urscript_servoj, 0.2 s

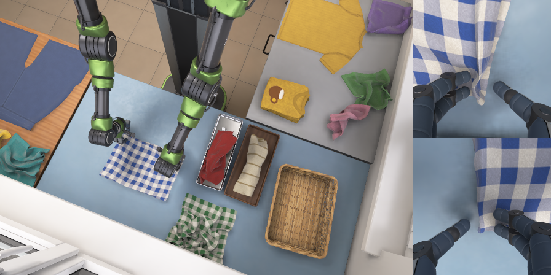R joints -12 15 46 8 -100 11, 414 -132 23, 0 0 -100, 100 -1 0, 30, tips 0 -24 145, 12 23 146, -12 23 147. L joints -10 19 40 6 -98 8, 434 148 21, 0 0 -100, -100 0 0, 30, tips 0 24 146, 12 -23 147, -12 -23 147. Torso joints 828. Base. Camera 576 331 1268, -22 -7 -97, -35 94 1
servoj([-0.2140, 0.2534, 0.8101, 0.1462, -1.7438, 0.1936]) # right
rq_move(193) # right
set_thumb([0.000, -0.024, 0.145]) # right
set_index([0.012, 0.023, 0.146]) # right
set_middle([-0.012, 0.023, 0.147]) # right
servoj([-0.1723, 0.3263, 0.6947, 0.1066, -1.7088, 0.1448]) # left
rq_move(195) # left
set_thumb([0.000, 0.024, 0.146]) # left
set_index([0.012, -0.023, 0.147]) # left
set_middle([-0.012, -0.023, 0.147]) # left
set_torso([0.828])
set_base([0.000, 0.000, 0.0000])

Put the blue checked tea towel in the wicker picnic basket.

servoj([-0.2249, 0.1745, 0.9508, 0.1495, -1.7858, 0.2128]) # right
set_thumb([0.000, -0.025, 0.145]) # right
servoj([-0.1771, 0.2511, 0.8388, 0.1097, -1.7583, 0.1550]) # left
rq_move(194) # left
set_thumb([0.000, 0.025, 0.146]) # left
set_middle([-0.012, -0.023, 0.146]) # left
set_base([0.000, 0.000, -0.0001])
